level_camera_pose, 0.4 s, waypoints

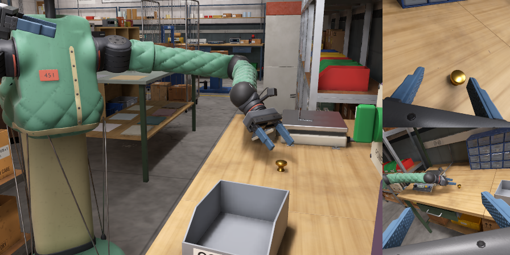R -316 1 866, 91 28 32, 31 8 -95, 110. L 261 333 1061, 45 58 -68, -84 0 -55, 70. Camera 401, 0 26 97, 100 1 0
R421500467591528532531508405110 L565583515545558432416500445070

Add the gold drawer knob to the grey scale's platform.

R421500467591527532531508405110 L561586508540557428413500451073
